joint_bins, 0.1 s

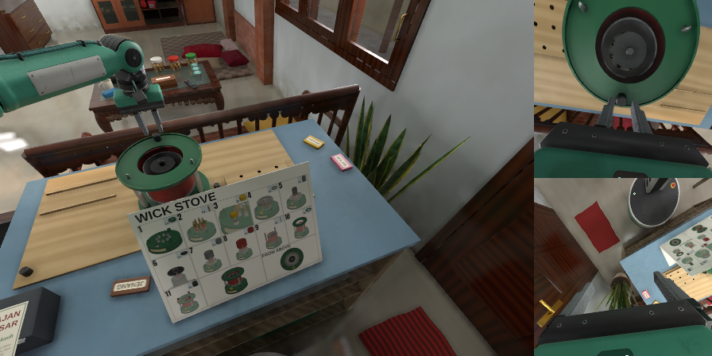R joints 164 71 -126 110 -57 116 -140, 390 -427 543, 0 0 -100, 0 100 0, 110. L joints 100 40 -105 71 100 -84 49, 723 334 255, 1 0 -100, -34 94 0, 30. Torso joints 687. Base. Head 0 47. Camera 135 -1 678, 68 0 -73, 0 -100 0

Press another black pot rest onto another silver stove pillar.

128 128 128 128 128 128 128 255 131 135 127 136 128 127 128 69 128 128 128 128 128 128
